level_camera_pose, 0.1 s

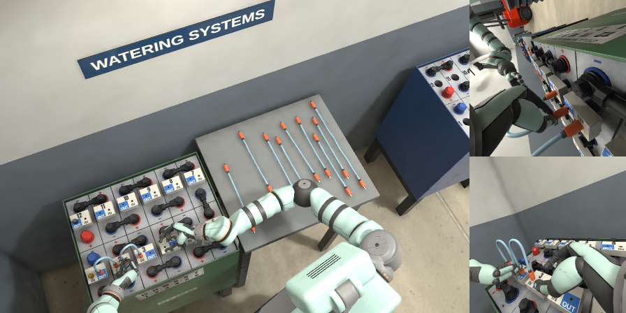R -193 1429 389, -69 46 -55, -62 1 78, 14, tips 13 21 104, 12 58 105, 6 36 62. L -325 1465 344, -38 46 80, -91 0 -42, 0, tips 13 -34 104, 13 -49 106, 6 -38 53. Base. Camera 2394, 2 90 44, 100 -2 0
R452857347431546445438501578014t500500500i500500500m500500500 L419866336462546580409500458000t500500500i500500500m500500500 B500500500

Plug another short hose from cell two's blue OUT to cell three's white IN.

R451857348431546444438501578014i501501500m500500499 L418869336463547580409500458000t507459469i511543466
